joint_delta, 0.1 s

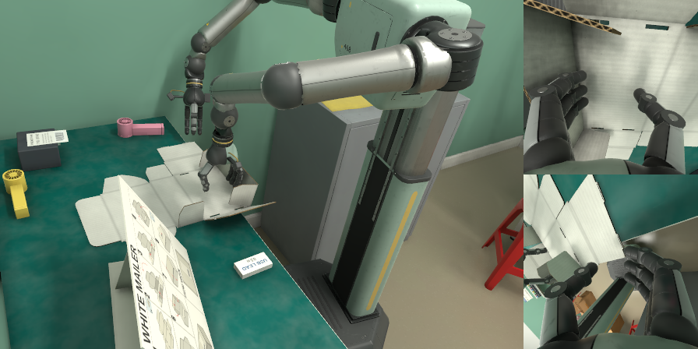R joints 77 71 -120 83 -31 33 -150, 462 -410 852, 12 57 -81, -17 -79 -58, 39, tips 0 -29 144, 23 28 146, 0 28 147, -23 28 146. L joints 78 -8 -114 73 -66 -5 4, 451 -94 842, 0 0 -100, 98 20 0, 70, tips 0 44 145, 23 -43 147, 0 -43 147, -23 -42 147. Torso joints 838. Base. Camera 771 906 1622, -34 -75 -57, -93 34 12

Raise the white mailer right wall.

R451467504470542500514501t500499500i500501500m500501500r500500500 L476492484473518492485501t500500500i500500500m500500500r500499500 B500500500
